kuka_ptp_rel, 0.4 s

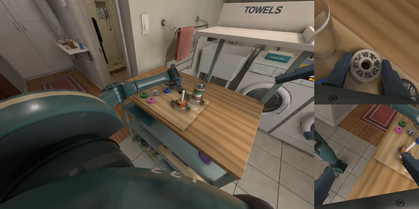R joints 78 34 -44 102 -58 90 -59, 380 -44 306, -26 74 -62, 77 55 34, 110. L joints 55 46 -53 79 -149 69 55, 652 395 29, 62 30 -73, 44 -90 0, 48. Torso joints 354. Base. Camera 91 56 438, 55 49 -68, 67 -74 0

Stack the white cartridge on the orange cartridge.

R: PTP_REL {A1 -0.01, A2 0.04, A3 0.02, A4 0.06, A5 0.02, A6 -0.01, A7 0.01}
L: PTP_REL {A1 0.75, A2 0.25, A3 0.27, A4 0.59, A5 0.55, A6 1.08, A7 -0.44}
L: GRIP(42.4)
